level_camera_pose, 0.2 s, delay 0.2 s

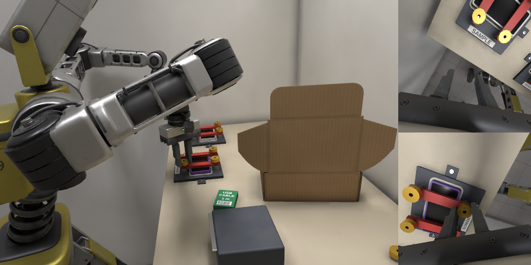R -80 374 767, 0 100 0, -81 0 -58, 26. L -160 311 1050, 0 100 0, 38 0 -93, 42. Base. Camera 423, -3 35 94, 100 9 0
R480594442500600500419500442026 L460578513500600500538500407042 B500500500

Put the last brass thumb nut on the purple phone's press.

R480594442500600500493500400042
